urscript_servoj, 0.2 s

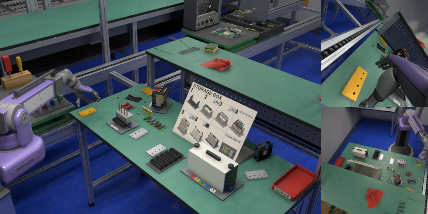R joints -21 82 76 -33 -60 48, 664 145 78, -6 -14 -99, 95 -33 -1, 93, tips 15 -14 120, 22 107 117, 4 109 121, -12 109 117, -29 106 96. Torso joints 662. Base. Camera -650 -1228 1165, 72 47 -52, 55 -84 0
servoj([-0.3600, 1.4241, 0.076, -0.5719, -1.0525, 0.8372])
rq_move(0)
set_thumb([0.015, -0.014, 0.120])
set_index([0.022, 0.107, 0.117])
set_middle([0.004, 0.109, 0.121])
set_ring([-0.012, 0.109, 0.117])
set_little([-0.029, 0.106, 0.096])
set_torso([0.662])
set_base([0.000, 0.000, 0.0000])

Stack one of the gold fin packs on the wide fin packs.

servoj([-0.3691, 1.3788, 0.077, -0.5574, -0.9744, 0.8013])
set_ring([-0.012, 0.110, 0.117])
set_little([-0.029, 0.106, 0.095])
set_base([0.000, 0.000, 0.0001])
